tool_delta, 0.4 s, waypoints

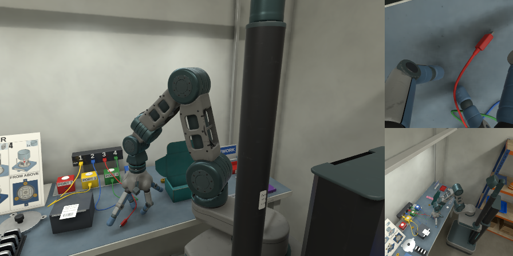R -201 521 731, -5 100 3, -83 -5 56, 28, tips 0 -23 157, 124 0 138, 0 24 157, -124 0 138. Base. Camera 543, 0 27 96, 100 0 0

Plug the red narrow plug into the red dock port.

R516501462502503495499t500499500i500500501m500500500r500500500 B500500500
